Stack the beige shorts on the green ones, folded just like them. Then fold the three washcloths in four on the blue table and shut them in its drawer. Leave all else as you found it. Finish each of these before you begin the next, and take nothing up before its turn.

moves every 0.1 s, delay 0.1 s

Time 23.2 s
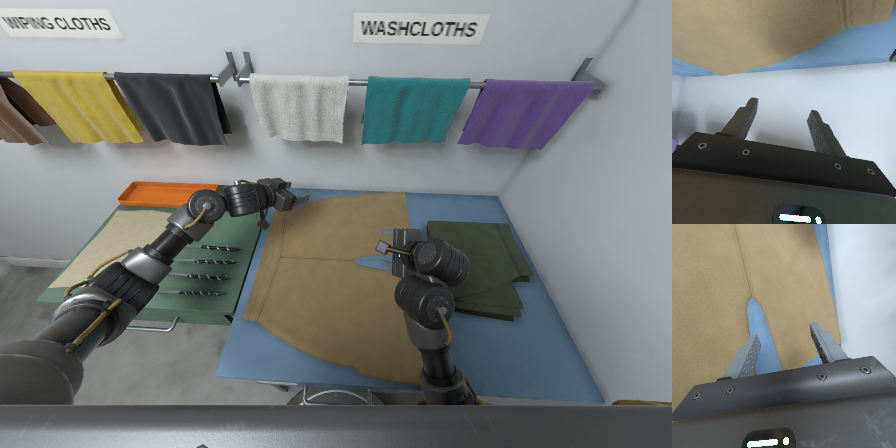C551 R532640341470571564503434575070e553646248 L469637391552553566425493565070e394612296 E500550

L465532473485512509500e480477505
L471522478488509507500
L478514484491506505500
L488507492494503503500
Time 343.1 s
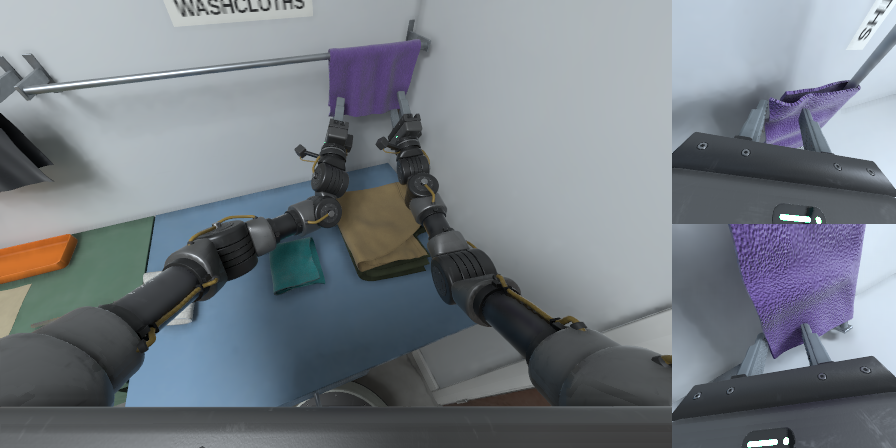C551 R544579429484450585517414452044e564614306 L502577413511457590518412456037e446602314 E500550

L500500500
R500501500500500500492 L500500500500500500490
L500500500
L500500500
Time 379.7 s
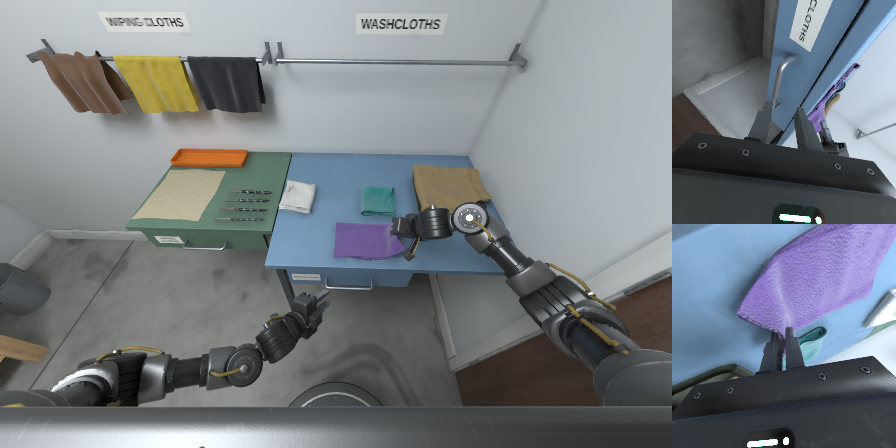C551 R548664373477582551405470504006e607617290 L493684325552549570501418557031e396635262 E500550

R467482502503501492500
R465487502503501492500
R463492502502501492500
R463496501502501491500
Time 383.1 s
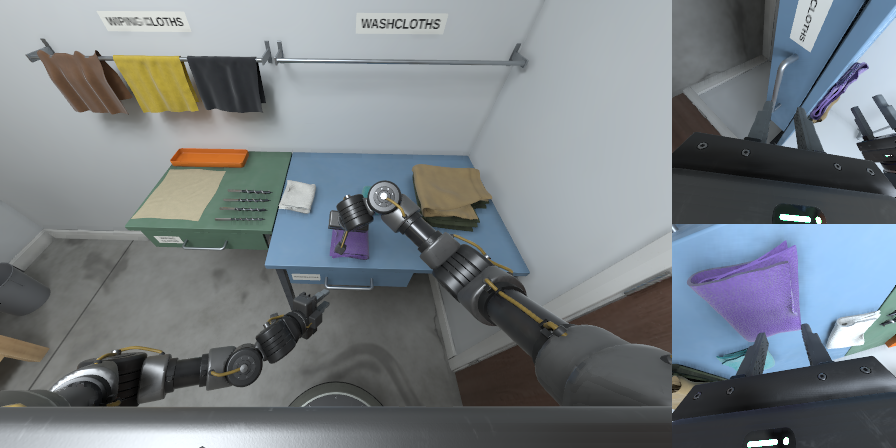C551 R508657373491587549401487505047e567614306 L493684325552549570501418557031e396635262 E500550

R530495499497499501503e517497501
R525496499e520490506
R519497500498500500500e521484510
R511499500498500500500e514487508
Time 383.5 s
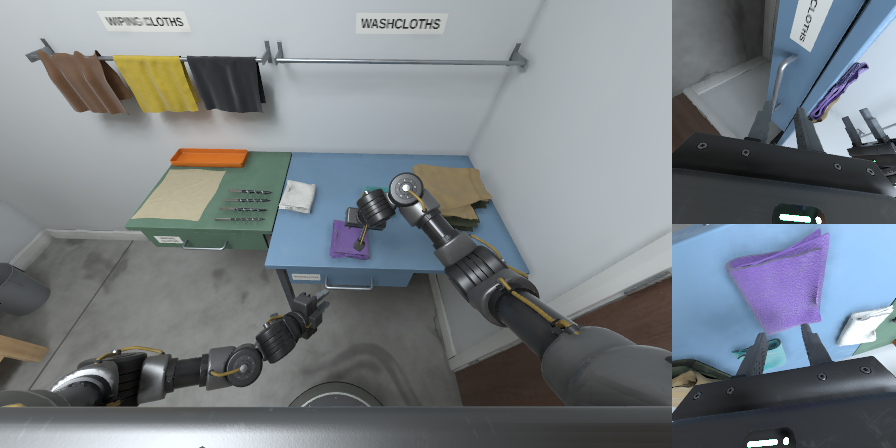C551 R519655372489588546401486504050e573613306 L493684325552549570501418557031e396635262 E500550

Re506493504
hold
hold
hold
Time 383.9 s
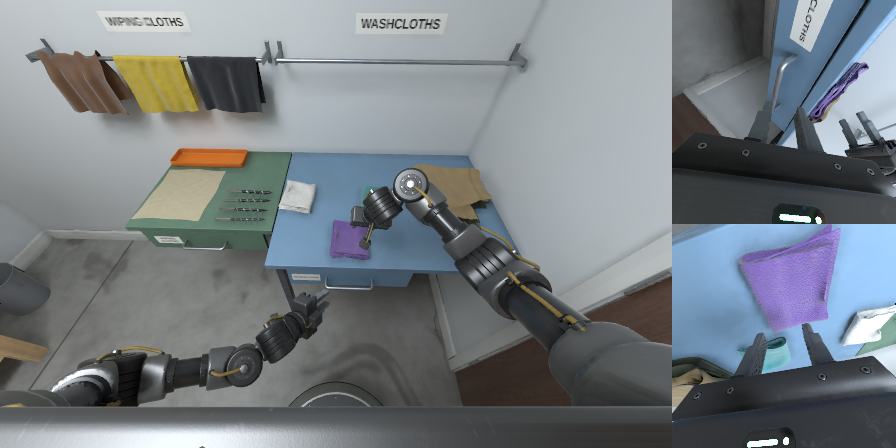C551 R522655372489589544401486505050e577610308 L493684325552549570501418557031e396635262 E500550

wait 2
L504504503
L508510507
L514517513
L517522517
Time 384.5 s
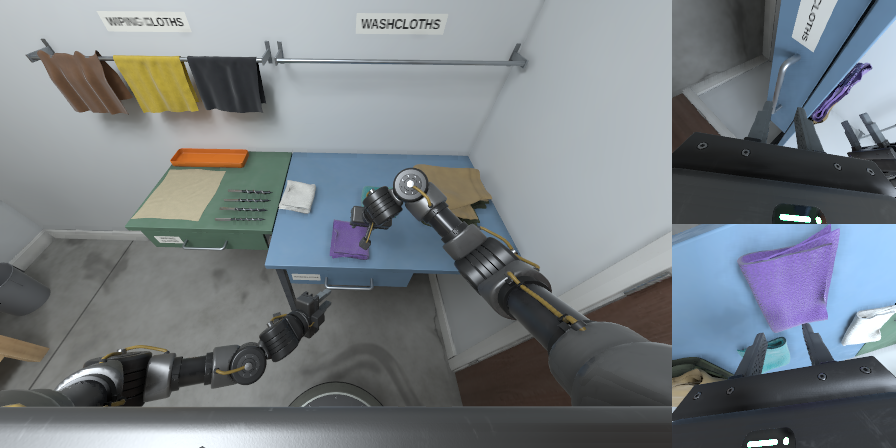C551 R522655372490589544401486505050e577610308 L495686326552549570501418557031e398636263 E500550

L520523520
L521523522
L521522523e531503516
L519520523
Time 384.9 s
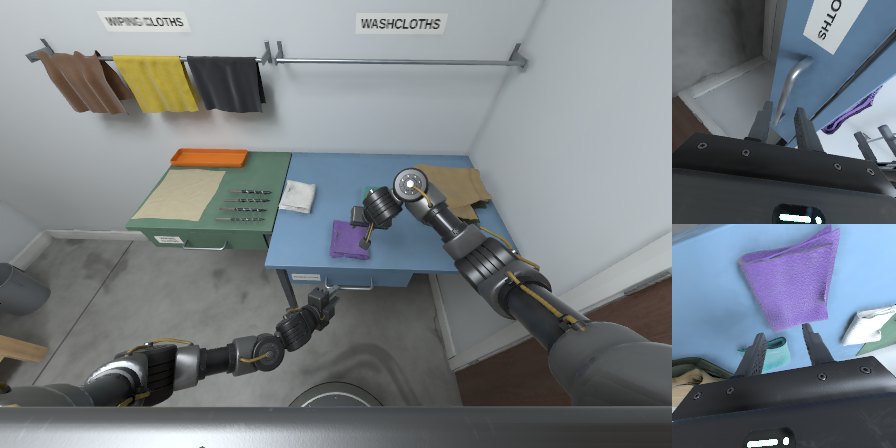C551 R522655372490589544401486505050e577610308 L502695334552549570501418557031e408638266 E500550

L516515521
L512511516
L506505510
hold
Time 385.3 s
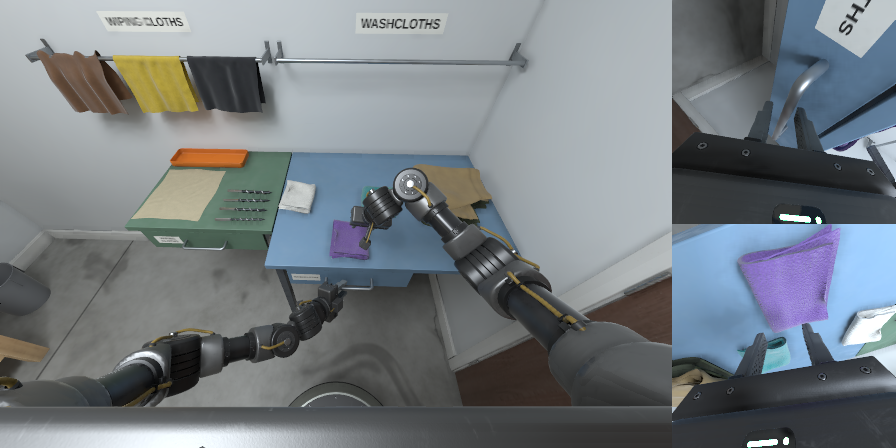C551 R522655372489589544401486505050e577610308 L508701341552549570501418557031e418639271 E500550

L500500500
hold
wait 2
L500500500500500500484
hold
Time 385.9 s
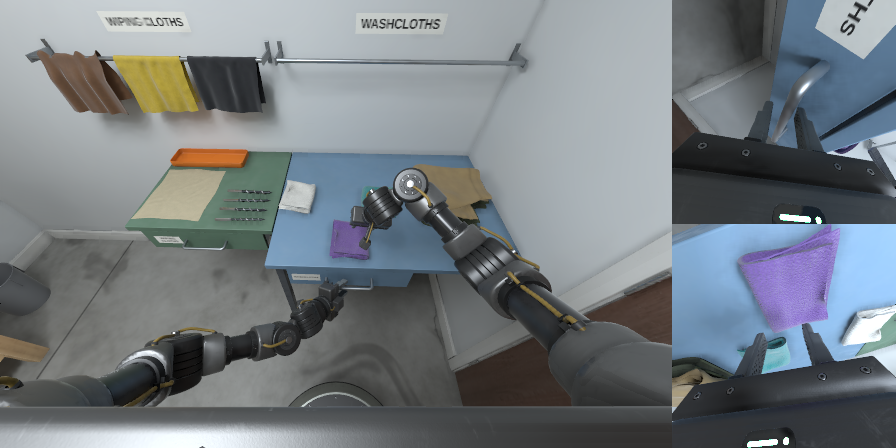C551 R522655372489589544401486505050e577610308 L508701342552549570501418557031e419639272 E500550

hold
hold
L500500500500500500485
hold
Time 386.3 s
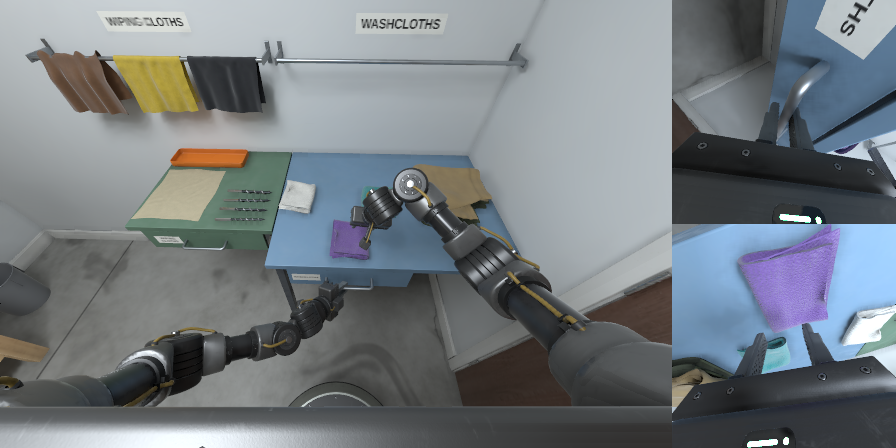C551 R522655372489589544401486505050e577610308 L508701342552549570501418557012e419639272 E500550

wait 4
L500500497
L500500494
L500500490
L500500487
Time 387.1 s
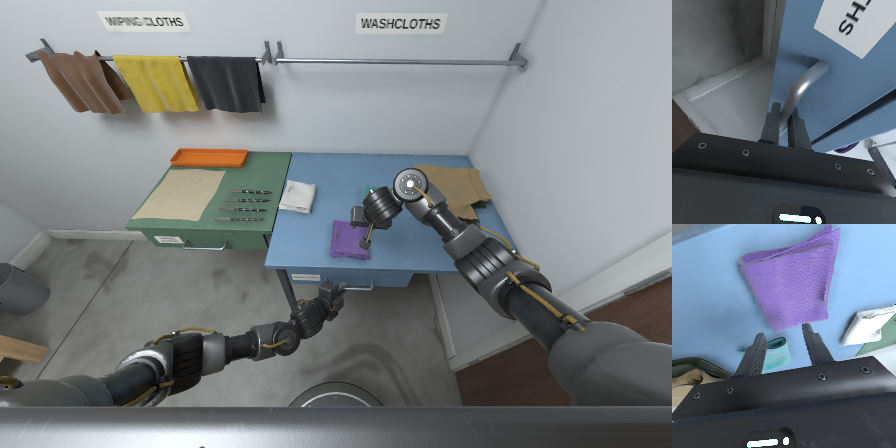C551 R522655372489589544401486505050e577610308 L508701341552549570501418557012e419639272 E500550

L500500485
L500500486
L500500488
L500500491
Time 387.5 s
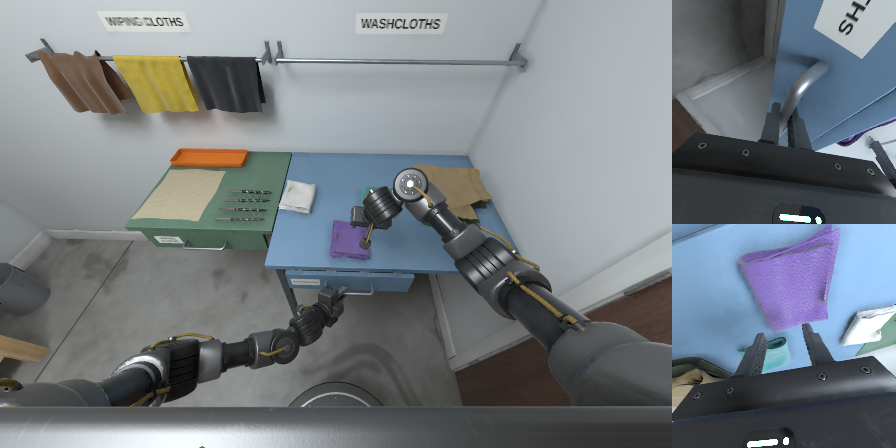C551 R522655372489589544401486505050e577610308 L508701337552550570502418557012e417640269 E500550

hold
hold
hold
L500500495
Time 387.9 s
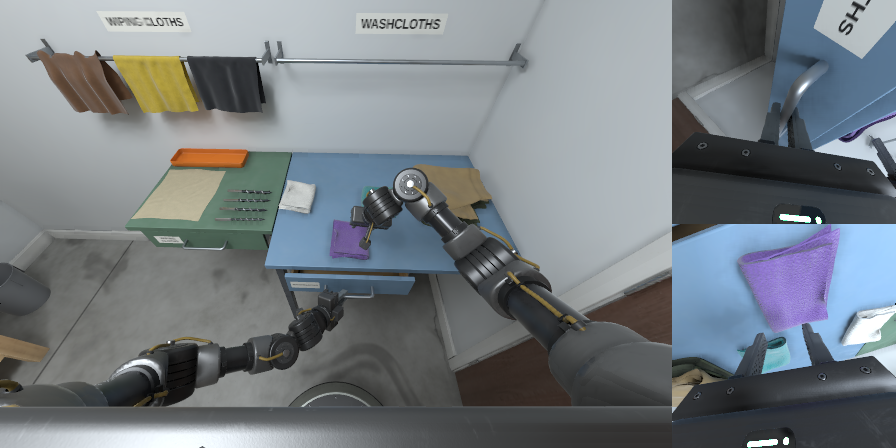C551 R522655372489589544401486505050e577610308 L508701335552550570502418557012e417640268 E500550

L500500489
L500500481
L500500477
R500499499 L500500474
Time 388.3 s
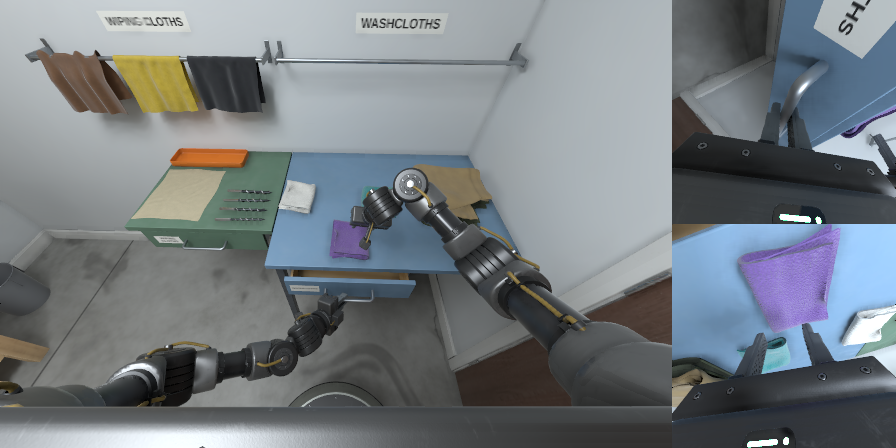C551 R522655372489589544401486505050e577610308 L508701330552550570502418557012e416641266 E500550

L500500474
L500501473
L500501474e497503487
L500501474e497503488
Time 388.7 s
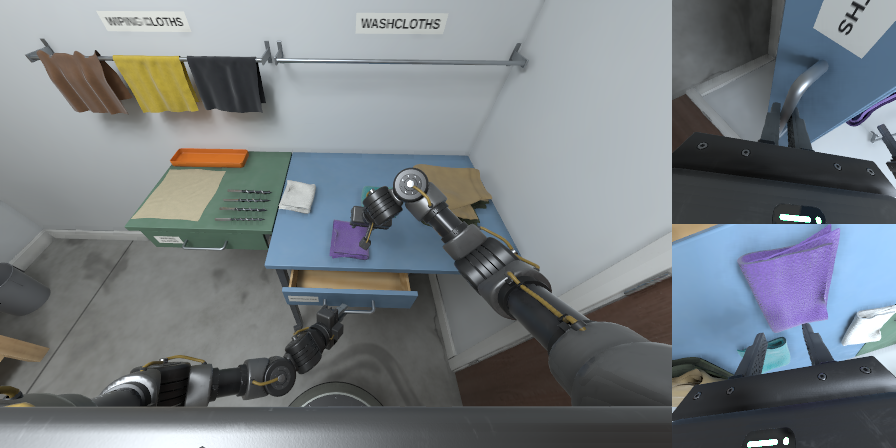C551 R522655372489589544401486505050e577610308 L507701321552550570502418557012e414642260 E500550

L500501474
L500501473
L500501473
L500501473
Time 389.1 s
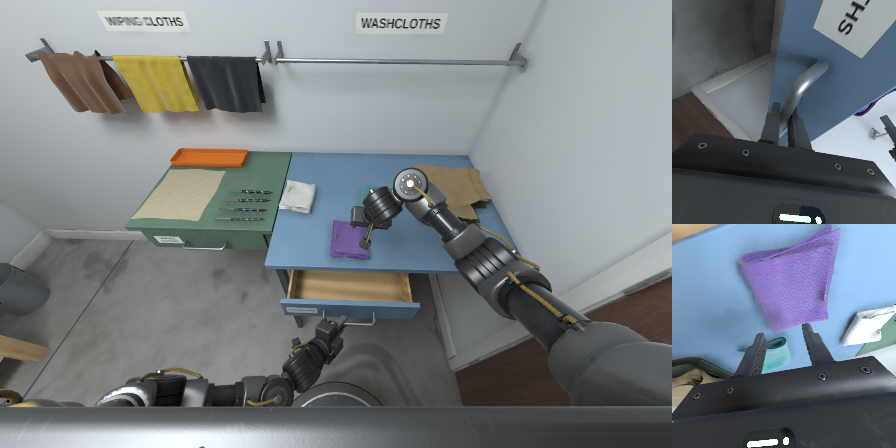C551 R522655372489589544401486505050e577610308 L507700311552549570502418557012e413643255 E500550

L500501473
L500501473
L500501474
L500501474
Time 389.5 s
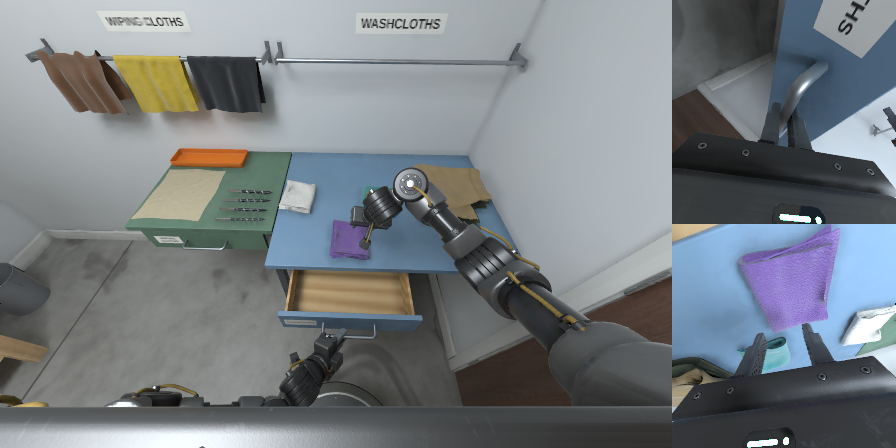C551 R522655372489589544401486505050e577610308 L507701302552549570502418557012e412644248 E500550

L500501473
L500501473e500501486
L500501473
L501501474
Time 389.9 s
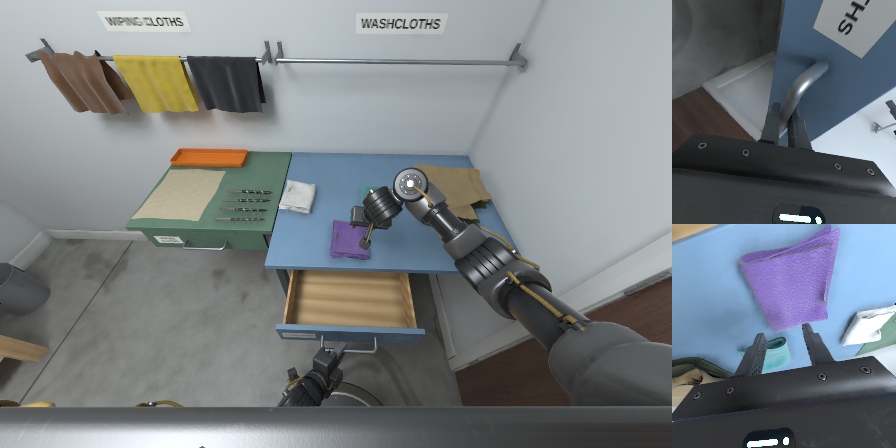C551 R522655372489589544401486505050e577610308 L506701292552549570502418557012e412645242 E500550

L501501474
L501501478
L501501483
L501501490
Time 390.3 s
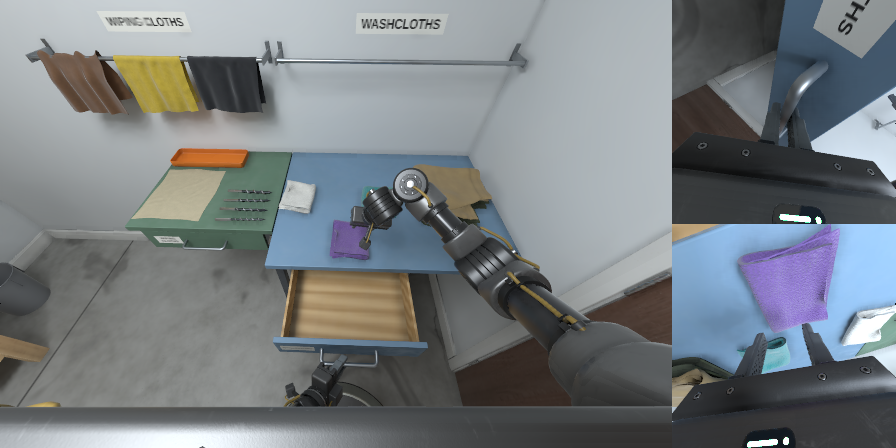C551 R522655372490589544401486505050e577610308 L506701284552549570502418557012e412645236 E500550

hold
hold
hold
Re503496503
Re509488508
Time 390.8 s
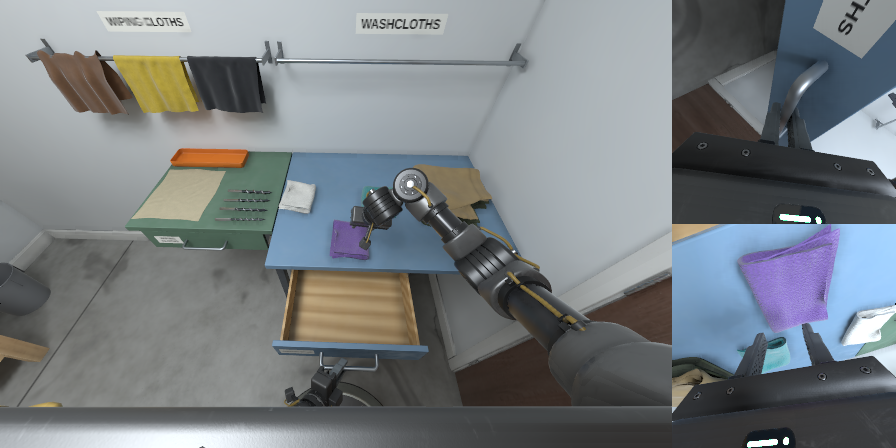C551 R522655372489589544401486505050e577610308 L506701282552549570502418557012e412645235 E500550

Re514480512
Re515475513
Re513474513
Re511474513
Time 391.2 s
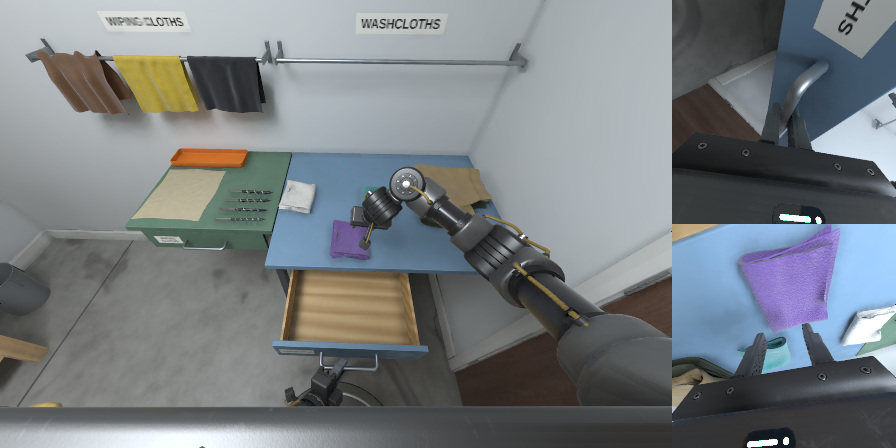C551 R522655372490589544401486505050e581604311 L506701282552549570502418557012e412646235 E500550

Re510473513
Re508474512
hold
hold
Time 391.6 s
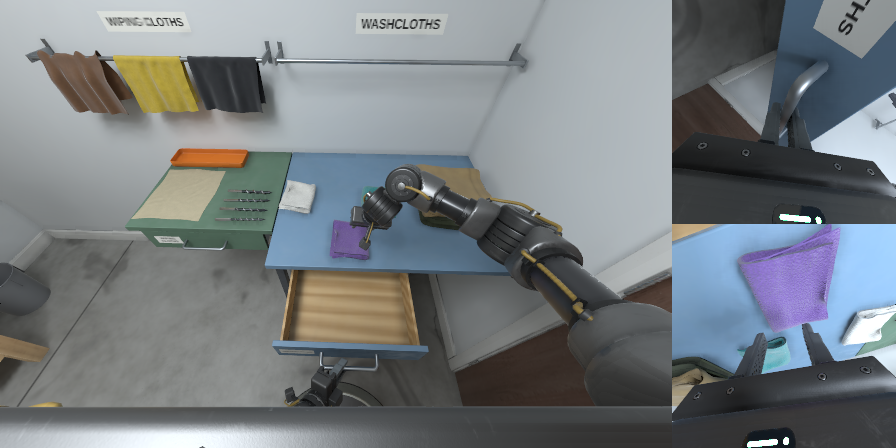C551 R522655372490589544401486505050e585594316 L506701282552549570501418557012e412645235 E500550

hold
L502501499499500500510
L502501499499500500503
L501500500500500499513
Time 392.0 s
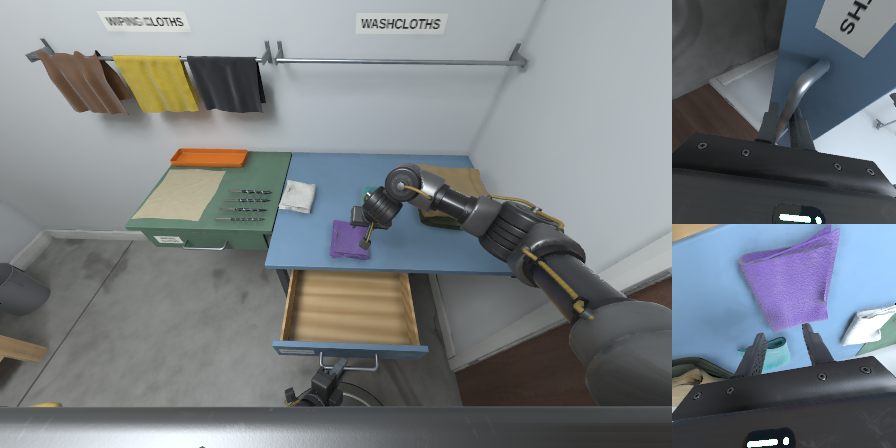C551 R522655372490589544401486505050e585593317 L506701282552550569502418557022e412645235 E500550

hold
hold
hold
hold
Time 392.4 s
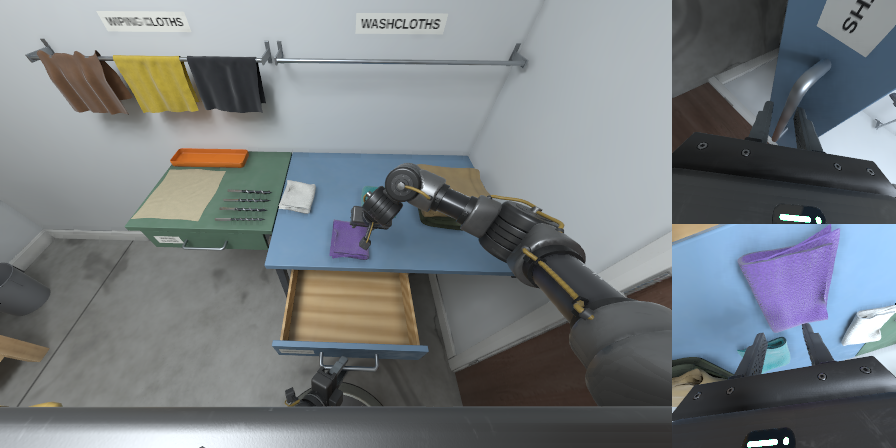C551 R522655372489589544401486505050e585593317 L506701282552549570501418557030e412645235 E500550

hold
R502501501497499502500 L499500497
R505503502493498503505 L497499493
R510506503488498505500 L493495488
R512508503485497505500 L490488485
R510509503488498504500 L486475488497499499500
